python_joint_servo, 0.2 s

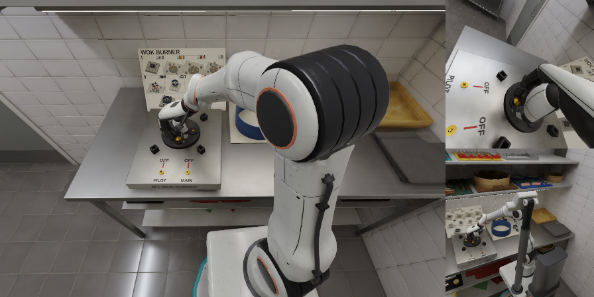R joints -20 12 115 36 34 -80, 553 285 104, 0 0 -100, 56 83 0, 29, tips 21 42 176, 34 91 178, 9 92 178, -14 58 90, -31 56 83. Torso joints 512. Base. Camera 15 150 711, 60 -6 -80, -10 -100 0
arm.servo_j([-0.357, 0.210, 2.003, 0.637, 0.595, -1.390])
arm.gripper.move(0.029)
arm.move_thumb(0.021, 0.042, 0.176)
arm.move_index(0.034, 0.091, 0.178)
arm.move_middle(0.009, 0.092, 0.178)
arm.move_ring(-0.014, 0.058, 0.090)
arm.move_little(-0.031, 0.056, 0.083)
torso.move(0.512)
base.move(0.000, 0.000, 0.000)

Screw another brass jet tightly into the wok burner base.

arm.gripper.move(0.028)
arm.move_ring(-0.014, 0.058, 0.093)
arm.move_little(-0.030, 0.056, 0.084)
